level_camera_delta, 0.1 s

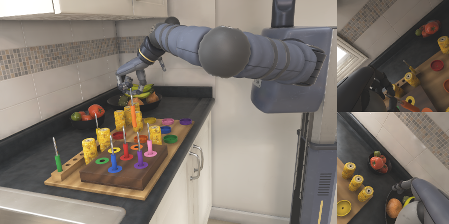R -89 191 1266, 0 100 0, -100 0 8, 96, tips 15 -12 123, 23 106 124, 6 106 125, -10 40 66, -21 39 60. L -134 209 838, -10 99 0, 95 10 -31, 0, tips 17 -37 106, 19 -53 108, 7 -45 65, -10 -41 58, -22 -41 53. Base. Camera 437, -2 31 95, 100 6 0

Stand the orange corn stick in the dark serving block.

R500500500500500500500t500500500i500500500m500500500r499500500l500500500 L499523500500500500501t500496499i501504498m500500500r501500501l501500500 B500500500
